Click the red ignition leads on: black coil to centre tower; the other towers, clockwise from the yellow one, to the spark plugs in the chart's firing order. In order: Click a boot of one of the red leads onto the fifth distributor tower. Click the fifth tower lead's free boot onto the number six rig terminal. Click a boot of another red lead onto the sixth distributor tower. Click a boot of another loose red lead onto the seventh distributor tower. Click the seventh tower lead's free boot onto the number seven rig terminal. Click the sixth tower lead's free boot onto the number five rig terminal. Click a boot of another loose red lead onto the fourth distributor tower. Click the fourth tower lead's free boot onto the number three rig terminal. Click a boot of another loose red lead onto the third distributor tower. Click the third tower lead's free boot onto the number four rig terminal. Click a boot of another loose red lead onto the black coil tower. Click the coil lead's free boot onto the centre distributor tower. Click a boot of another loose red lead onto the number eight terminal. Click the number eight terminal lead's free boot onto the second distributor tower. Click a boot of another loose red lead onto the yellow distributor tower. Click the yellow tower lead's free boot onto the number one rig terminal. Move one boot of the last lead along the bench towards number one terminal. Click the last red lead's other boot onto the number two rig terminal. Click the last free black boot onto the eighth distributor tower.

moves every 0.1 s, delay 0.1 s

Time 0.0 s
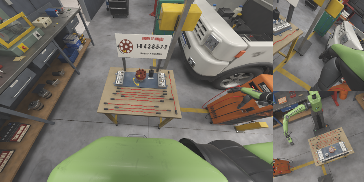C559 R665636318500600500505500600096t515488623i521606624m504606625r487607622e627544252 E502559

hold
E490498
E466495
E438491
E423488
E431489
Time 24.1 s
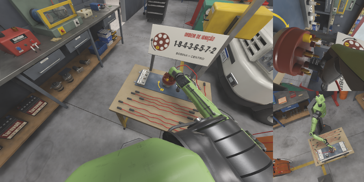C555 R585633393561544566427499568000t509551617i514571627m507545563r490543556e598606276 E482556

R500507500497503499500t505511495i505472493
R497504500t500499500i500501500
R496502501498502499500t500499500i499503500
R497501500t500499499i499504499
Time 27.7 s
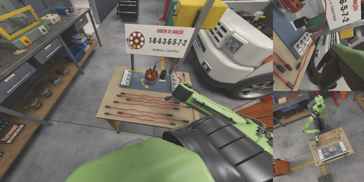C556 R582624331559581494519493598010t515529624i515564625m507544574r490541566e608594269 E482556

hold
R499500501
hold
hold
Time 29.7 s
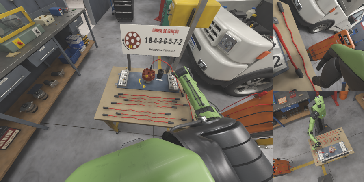C556 R603650354513593466593500536010t515529624i515564625m507544574r490541566e587609288 E482556

R500500500500500500500
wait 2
R499511504503498501500i500501500
R499522508506497502500
R498526508507496503500
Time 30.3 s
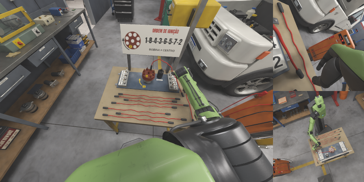C556 R603652355513594468593500537010t515529624i515564625m507544574r490541566e587609288 E482556

R498523507506496503500
R498520505505497502500
R499518502504499502500
R499515500504500502500
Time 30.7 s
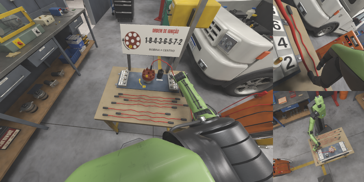C556 R602662358511597477591500541010t515529624i515565625m507544574r490541566e586611285 E482556

R499511500
R500506500
hold
hold
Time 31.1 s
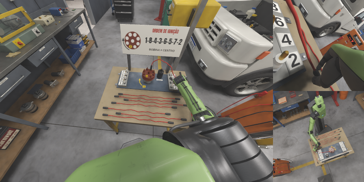C556 R602667359509598480591500541010t515529624i515565625m507544574r490541566e585613284 E482556

Rt500504500i500496500
Rt500505500i501495500
Ri501495500
Rt500504500i501495500
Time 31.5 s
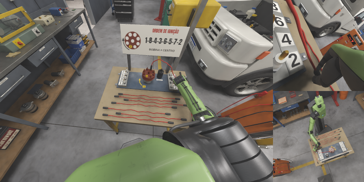C556 R602667359509598480591500541006t515532624i516562626m507544574r490541566e585613284 E482556

Rt500504498i500495498
Rt501513496i502487495m500500497r500500497
Rt502521492i503480491
Rt502522492i503480492m500500497r500500497
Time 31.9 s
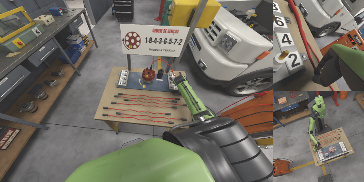C556 R602667359509598480591500541003t515533624i516559625m507544573r490541565e585613284 E482556

Ri504480492m500500497r500500497
Rm500500497
Rm500500497r500500497
Rm500500497r500501497
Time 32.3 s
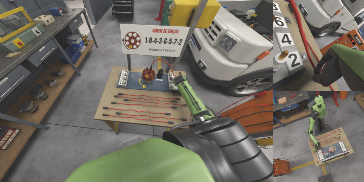C556 R602667359509598480591500541002t515534624i520558625m507544569r490541561e585613284 E482556

Rt504516494i498482492m500500497
Rt504509497i497488495r500500498
Rt502504499i500496499m500500501r500499500
Rt500501500i505500501m500500502r500499502
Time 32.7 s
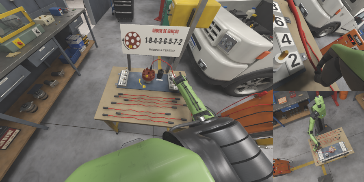C556 R602667359509598480591500541002t513535623i516559625m507544566r490541558e585613284 E482556

Rt499500499i504502500r500500502
Rt499498500i502502500
Ri501502500
hold
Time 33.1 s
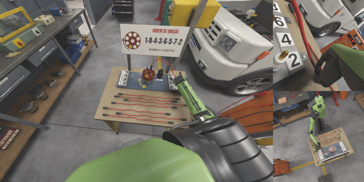C556 R602667359509598480591500541004t513533623i521561626m507544567r490541560e585613284 E482556

Rt501498501i497502500m500500503r500499503
Rt501497501i496502500m500500505r500499504
Rm500500505r500500504
Rt501504500i496496499m499500504r500500504
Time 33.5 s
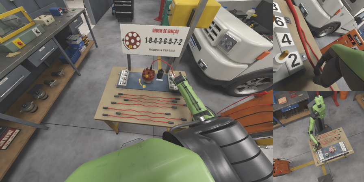C556 R602667359509598480591500541008t514531624i519563626m507544570r490540563e585613284 E482556

Rt501506500i498495500
Ri499495500
Rt501503499i500497499
Rt502511496i502489495m500500498r500501498
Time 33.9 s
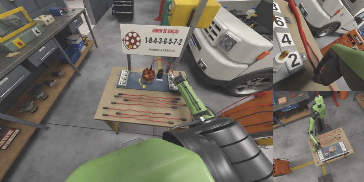C556 R602667359509598480591500541004t514533625i516561626m506544574r490540566e585613284 E482556

Rt502519493i503481492m500500497r500500497
Rt502522491i504479491r500500497
Rm500500497r500500497
Rm500500497r500500497
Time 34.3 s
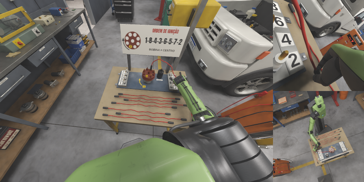C556 R602667359509598480591500541002t515534624i516559625m506544572r490540564e585613284 E482556

Rm501500497r500500497
Rt505519493i498479491m501500497r500500497
hold
R499496500t507515495i498482493m500500497r500501497
